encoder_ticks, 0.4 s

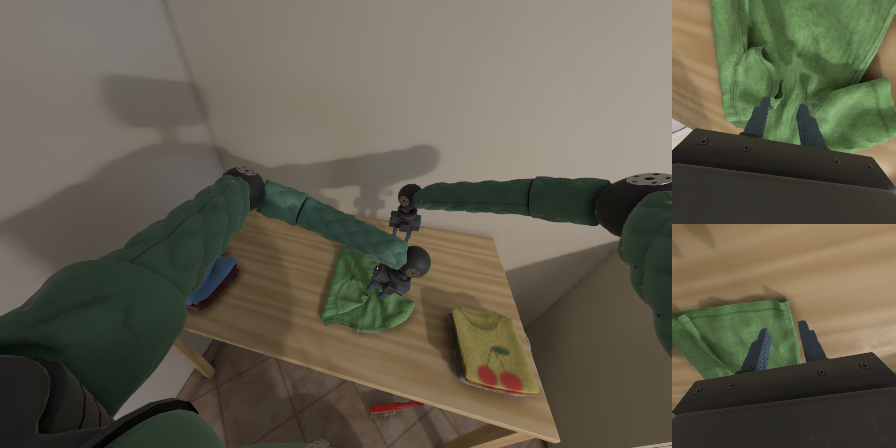R joints 89 22 -116 80 -86 64 -122, 871 -62 876, -1 0 -100, -1 -100 0, 40. L joints 79 19 -109 107 71 -96 89, 614 4 859, 3 42 -91, -5 -91 -42, 38. Torso joints 789. Base. Camera 150 20 1556, 73 19 -66, 25 -97 0
3060,2301,728,2954,1068,2771,655,40,2943,2269,804,3265,2853,952,3061,38,789,0,0,2048

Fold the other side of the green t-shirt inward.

3060,2302,728,2955,1068,2772,655,40,2932,2289,867,3301,2871,1013,3128,38,788,0,0,2048
